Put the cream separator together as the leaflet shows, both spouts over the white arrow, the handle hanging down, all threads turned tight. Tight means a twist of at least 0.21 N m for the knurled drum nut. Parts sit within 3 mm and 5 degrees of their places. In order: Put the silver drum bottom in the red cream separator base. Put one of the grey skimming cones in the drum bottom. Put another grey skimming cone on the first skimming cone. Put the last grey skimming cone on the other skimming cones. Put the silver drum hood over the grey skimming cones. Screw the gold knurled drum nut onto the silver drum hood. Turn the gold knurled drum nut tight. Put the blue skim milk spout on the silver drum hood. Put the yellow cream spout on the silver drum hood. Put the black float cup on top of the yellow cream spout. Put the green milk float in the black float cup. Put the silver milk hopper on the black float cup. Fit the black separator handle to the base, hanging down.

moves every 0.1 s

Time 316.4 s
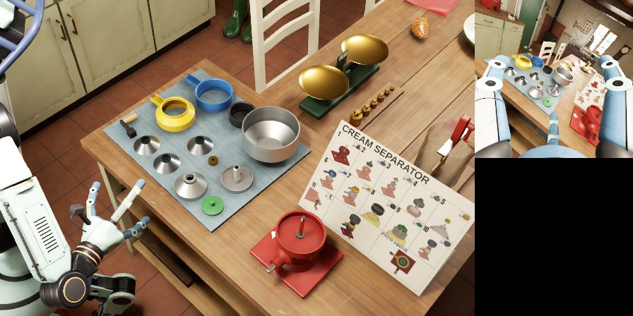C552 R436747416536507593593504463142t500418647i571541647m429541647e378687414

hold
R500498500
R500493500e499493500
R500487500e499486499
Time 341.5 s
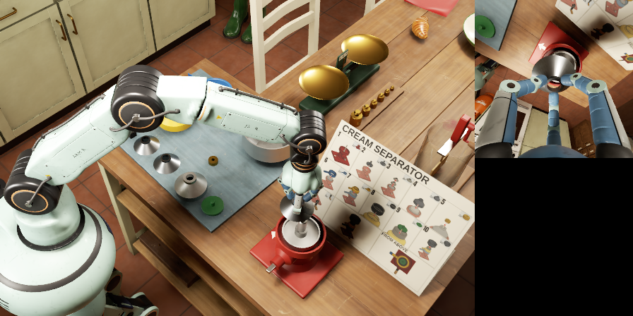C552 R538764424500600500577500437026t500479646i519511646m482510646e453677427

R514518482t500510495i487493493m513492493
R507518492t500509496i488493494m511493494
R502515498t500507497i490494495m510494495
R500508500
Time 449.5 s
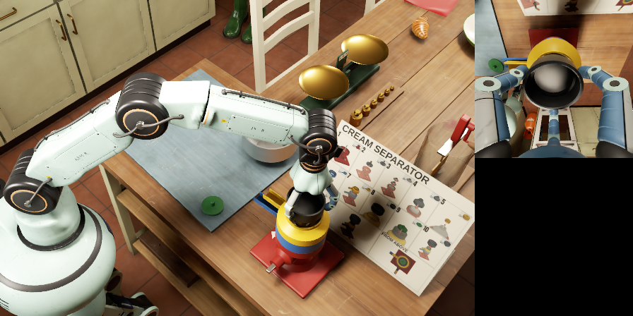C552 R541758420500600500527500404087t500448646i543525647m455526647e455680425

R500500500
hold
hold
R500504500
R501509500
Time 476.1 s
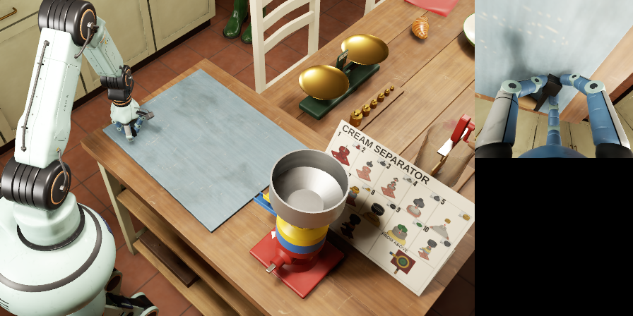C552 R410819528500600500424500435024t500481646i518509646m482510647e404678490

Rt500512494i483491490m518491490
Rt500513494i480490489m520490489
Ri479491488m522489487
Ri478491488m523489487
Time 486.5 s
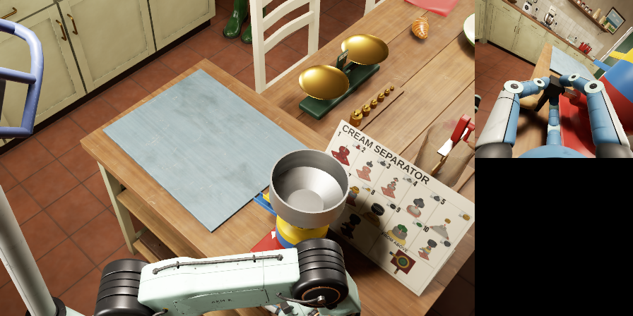C552 R516805394431504572572498569019t500486644i516509645m483510646e538719356

R503501504500501500500
R503500504
R504500504
R504500504
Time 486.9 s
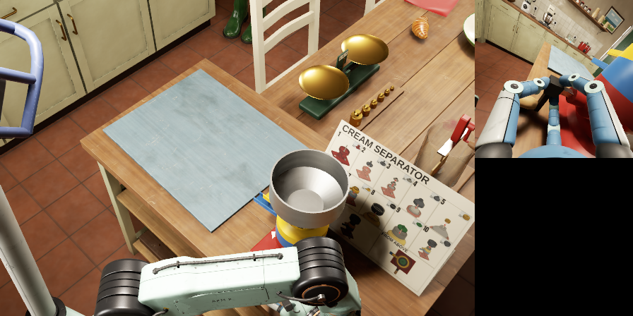C552 R517806396431504573573498569019t500486644i516509645m483510646e538719357

R503500503
R503499503
R503499504
R503500504
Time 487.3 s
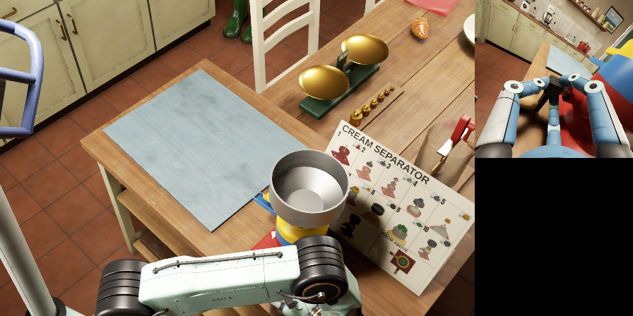C552 R519805397431504573573498569019t500486644i516509645m483510646e538720358

R503500503
R503500503
R503500502
hold
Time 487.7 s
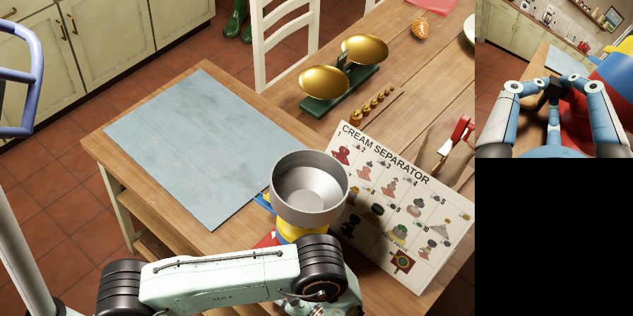C552 R520806398431504573573498569019t500486644i516509645m483510646e538720359

hold
hold
Rt500502499i484494492m518493491
Rt500499500i499500500m501500500
Rt500498500i502501500m498501500
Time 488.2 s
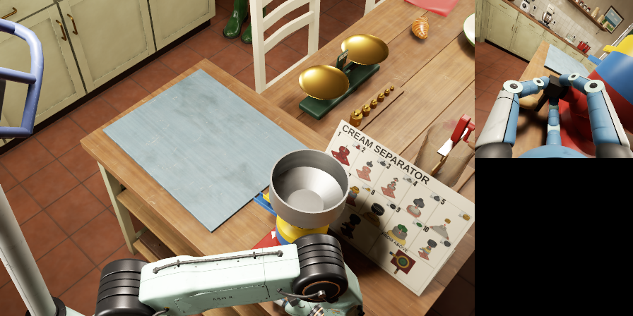C552 R520806398431504573573498569022t500484645i518508646m482510646e538720359

Rt500496500i503503500m497502500
Rt500490501i507506500m493504500
Rt500487501i508507500m492505500
Rt500491501i505504500m492505500
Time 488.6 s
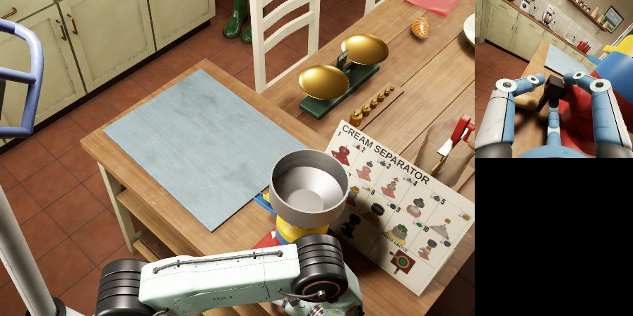C552 R520806398431504573573498569040t500473646i524514646m475514646e538720359

Rt500496501i502501501m498501500
hold
hold
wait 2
R503500497
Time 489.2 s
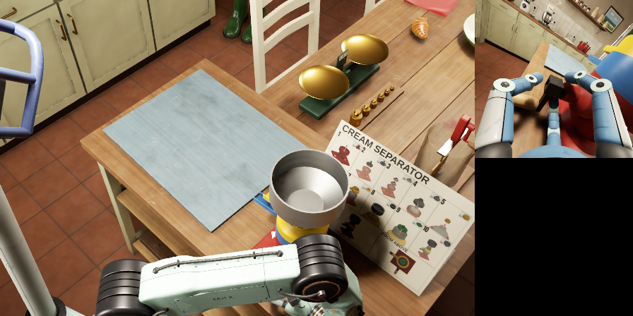C552 R520806398431504573573498569042t500471646i525514647m474515646e538720359

R506500495
R507500498
R506500503
R506499506
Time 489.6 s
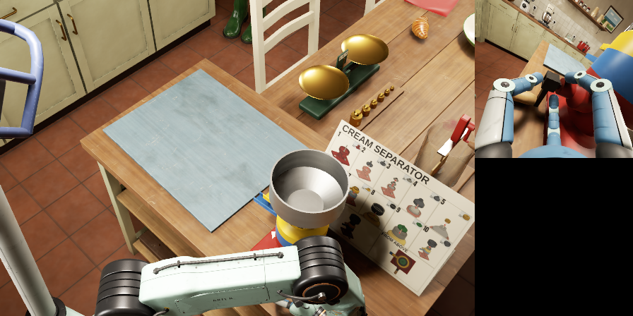C552 R523806398431504573573498569042t500471646i525514647m474515646e538721358

R506499507
R506500506
R505500505
R503500504
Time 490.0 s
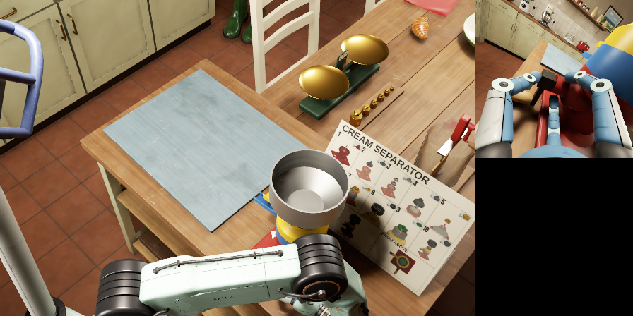C552 R526805400431503572572499569045t500467647i525514647m474515646e538722360

hold
Rt500505499
Rt500506499
R501500501t500507498
R501500496t500508498
R502499489t500509498
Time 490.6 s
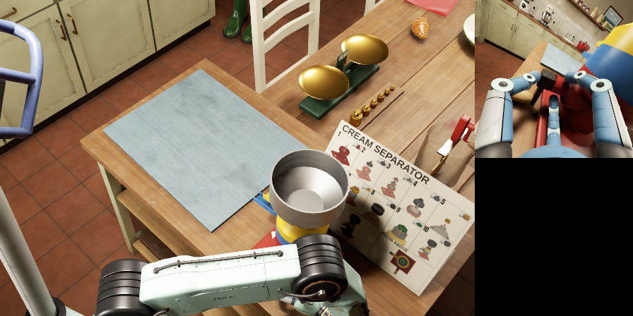C552 R526805400431503573573498569044t500469647i525514647m474515646e538722360

R508497481
R515494475499500498500t500498499i505503500m495503500
R516487474495500495500t500480501i516509500m485509501
R514481476491500492500t500473501i520512500m480512500
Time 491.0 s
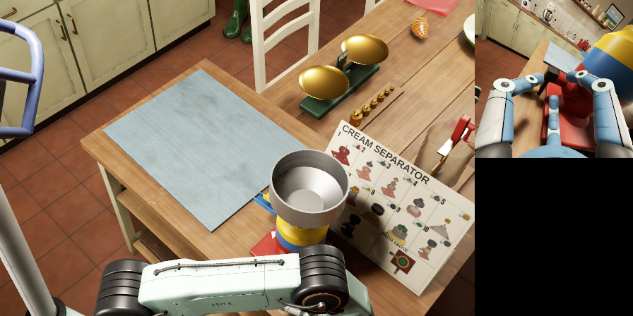C552 R531802390432508573573498569050t500469646i529517647m470517647e538718353

R510477480489500489500
R507477484487500488500t500488500
R506476485486500488500m496502500
R506476485487500488500
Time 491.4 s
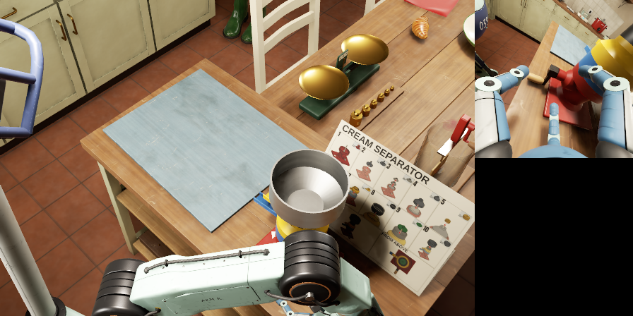C552 R535793382436533569573498569089t500447647i545526647m455526647e531698349

R507475485487500487500
R506476486487499488500
R505480489489499491500
R504486492492500493500
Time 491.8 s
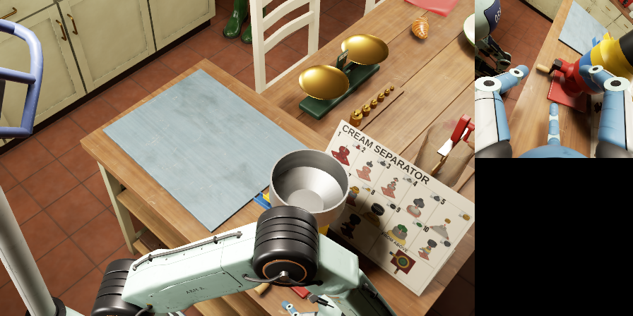C552 R538784376443556560572498569090t500447647i545526647m454527647e520681350

R502493496496500496500
hold
hold
hold
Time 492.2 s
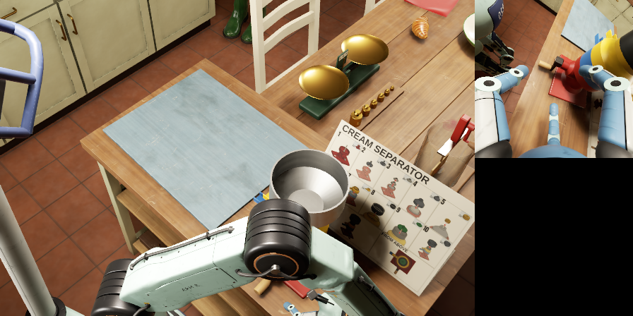C552 R539782374446560558572498569090t500447647i545526647m454527647e517678350

hold
hold
hold
hold
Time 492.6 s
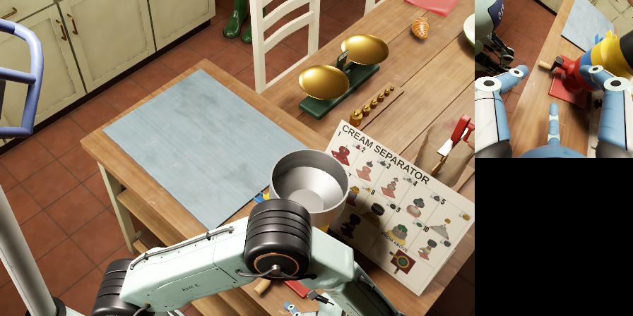C552 R539782374446560558572498569090t500447647i545526647m454527647e517678350

hold
hold
hold
hold
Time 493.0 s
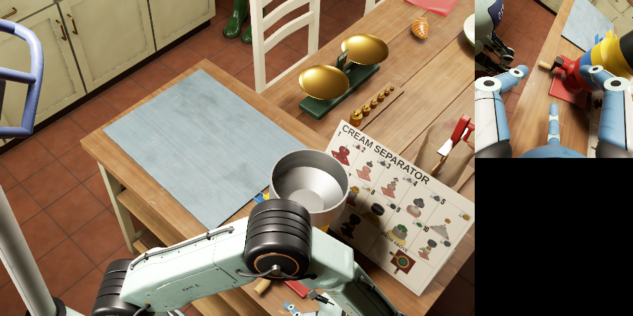C552 R539782374446560558572498569090t500447647i545526647m454527647e517678350

done
